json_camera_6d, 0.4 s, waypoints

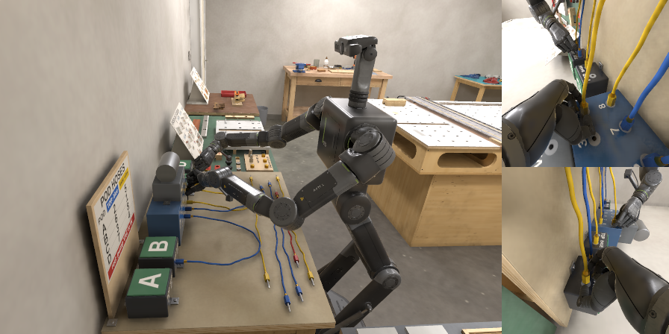R -287 20 1655, -81 58 8, 17 37 -92, 17, tips 14 24 106, 17 69 109, 6 44 77, -10 40 66, -21 39 59. L -271 98 1351, -85 47 21, 1 42 -91, 11, tips 18 -29 106, 17 -65 108, 6 -44 73, -10 -39 63, -21 -39 56. Base. Camera 784, 5 -90 -43
{"right": {"position": [-0.287, 0.020, 1.655], "rotation": [0.556, 0.731, 0.395, 0.168, 0.367, -0.915], "gripper": 0.017, "thumb": [0.014, 0.024, 0.106], "index": [0.017, 0.069, 0.109], "middle": [0.006, 0.044, 0.077], "ring": [-0.010, 0.040, 0.066], "little": [-0.021, 0.039, 0.059]}, "left": {"position": [-0.271, 0.098, 1.351], "rotation": [0.521, 0.773, 0.362, 0.006, 0.421, -0.907], "gripper": 0.011, "thumb": [0.018, -0.029, 0.106], "index": [0.017, -0.065, 0.108], "middle": [0.006, -0.044, 0.073], "ring": [-0.010, -0.039, 0.063], "little": [-0.021, -0.039, 0.056]}, "base": [0.000, 0.000, 0.000]}

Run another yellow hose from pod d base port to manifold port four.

{"right": {"position": [-0.260, 0.019, 1.658], "rotation": [0.643, 0.695, 0.322, 0.081, 0.356, -0.931], "gripper": 0.011, "thumb": [0.017, 0.028, 0.107], "index": [0.018, 0.066, 0.108], "middle": [0.006, 0.043, 0.075], "ring": [-0.010, 0.040, 0.066], "little": [-0.021, 0.039, 0.060]}, "left": {"position": [-0.271, 0.098, 1.351], "rotation": [0.520, 0.773, 0.363, 0.005, 0.421, -0.907], "gripper": 0.011, "thumb": [0.018, -0.028, 0.106], "index": [0.017, -0.065, 0.108], "middle": [0.006, -0.044, 0.074], "ring": [-0.010, -0.040, 0.066], "little": [-0.021, -0.039, 0.059]}, "base": [0.000, 0.000, -0.001]}
